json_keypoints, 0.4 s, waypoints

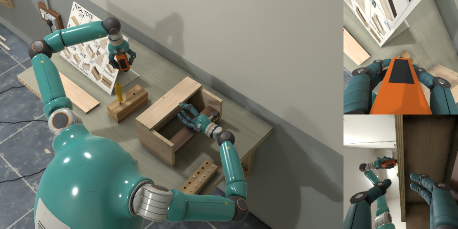R 510 47 159, -1 100 1, 0 1 -100, 40, tips 0 -29 145, 12 28 146, -12 28 146. L 499 387 224, 15 1 -99, 77 -63 11, 35, tips 0 26 145, 12 -26 146, -12 -26 146. Base. Camera -421 -826 1605, 46 46 -76, 68 -73 -3
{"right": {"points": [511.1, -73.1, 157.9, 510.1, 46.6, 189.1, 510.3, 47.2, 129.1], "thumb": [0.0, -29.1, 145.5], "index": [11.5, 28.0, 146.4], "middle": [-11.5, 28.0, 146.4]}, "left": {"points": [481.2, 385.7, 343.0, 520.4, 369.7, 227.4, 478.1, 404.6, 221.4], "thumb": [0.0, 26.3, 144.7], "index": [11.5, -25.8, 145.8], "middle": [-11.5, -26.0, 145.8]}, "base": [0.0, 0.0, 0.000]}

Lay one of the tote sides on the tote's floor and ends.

{"right": {"points": [510.6, -20.8, 154.9, 508.9, 98.9, 186.0, 509.2, 99.4, 126.0], "thumb": [0.0, -29.0, 145.6], "index": [11.5, 28.4, 146.4], "middle": [-11.5, 28.4, 146.5]}, "left": {"points": [481.0, 385.6, 344.1, 514.3, 374.5, 227.6, 483.7, 399.7, 223.3], "thumb": [0.0, -10.5, 126.9], "index": [11.5, 2.6, 135.5], "middle": [-11.5, 4.8, 132.9]}, "base": [-0.1, 0.0, 0.000]}
